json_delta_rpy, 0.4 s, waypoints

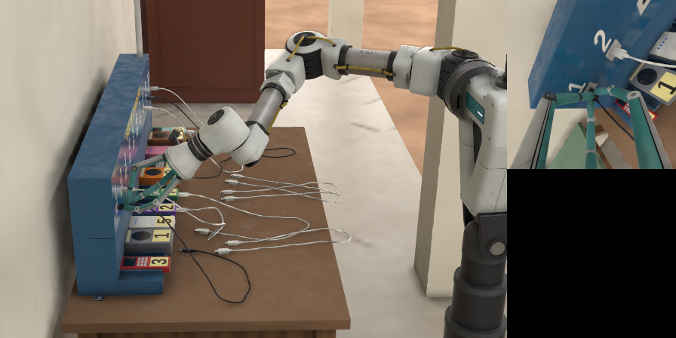R 803 -133 212, 78 -4 -62, -62 3 -78, 4, tips 0 -1 195, 12 5 198, -11 5 198. Base. Camera 651 1596 1052, -7 -91 -40, -100 8 0

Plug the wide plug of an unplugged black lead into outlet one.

{"arm": {"position": {"x": 7.4, "y": -1.8, "z": -2.8}, "rotation": {"roll": 0.0, "pitch": -1.6, "yaw": 0.0}, "grip": 0.05, "thumb": {"thumb_x": 0.0, "thumb_y": 1.7, "thumb_z": -0.3}, "index": {"index_x": -26.2, "index_y": -9.2, "index_z": -11.0}, "middle": {"middle_x": 26.8, "middle_y": -8.1, "middle_z": -11.1}}}
